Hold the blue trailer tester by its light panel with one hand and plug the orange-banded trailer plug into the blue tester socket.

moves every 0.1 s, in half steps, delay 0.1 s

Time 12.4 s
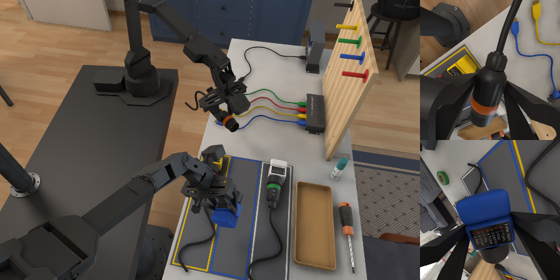C551 R511677333557580481426560530053 L510676414509600498589493545037

R449450560474474424500 L447478460499548502500
R449458566474474424500 L448482457499550502500
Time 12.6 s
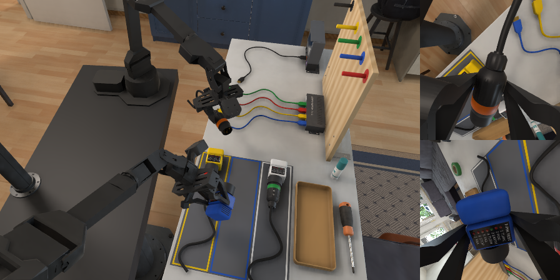C551 R507674336573565479438576522053 L506676411507600498594494533037

R449470571472476423500 L452488452499550504500
R452470574474476424500 L458488448499550504500
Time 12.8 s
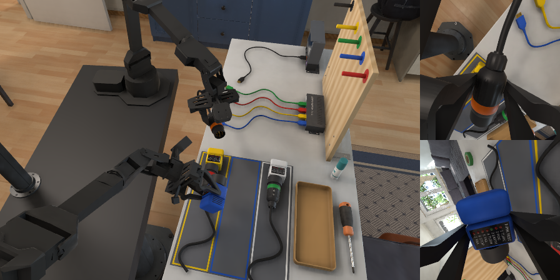C551 R503673341585548480453588512053 L502676408505600498598496519037

R457466578478478423500 L463488445499550504500
R463468576480478428500 L473488442497542501500
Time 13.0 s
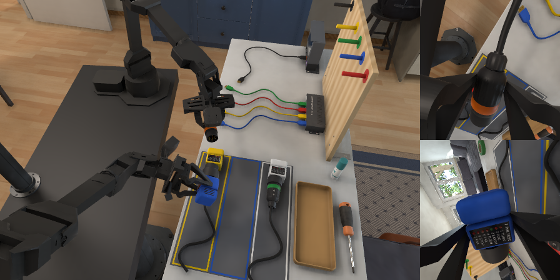C551 R499672347594528482471596501053 L498677405503600498600498505037

R471468570485482439500 L480486445494532498500
R480472563492486454500 L489484451494520498500
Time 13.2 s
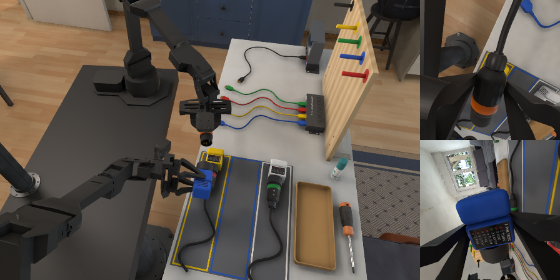C551 R496672352599510486489599493053 L496677401501600498600499494037

R486476553496492471500 L496484460495512496500
R492476538 L501484470
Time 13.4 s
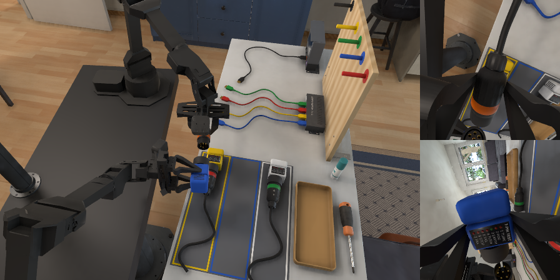C551 R495672356599498490501599489053 L495677398501600498599499489037

R494474526 L502484479495504496500
R495472518505498493500
